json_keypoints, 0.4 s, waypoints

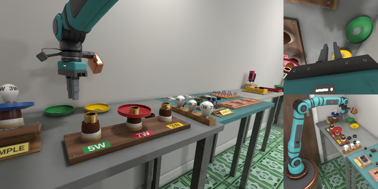R 783 196 853, 0 0 -100, 91 42 0, 18. Camera 226 237 978, 84 -50 -21, -50 -87 5
{"arm": {"points": [783.0, 196.2, 972.6, 765.6, 188.1, 852.6, 799.9, 203.8, 852.5]}}

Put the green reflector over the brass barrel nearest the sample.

{"arm": {"points": [837.2, 236.4, 934.9, 818.2, 233.1, 815.0, 855.5, 238.8, 814.8]}}
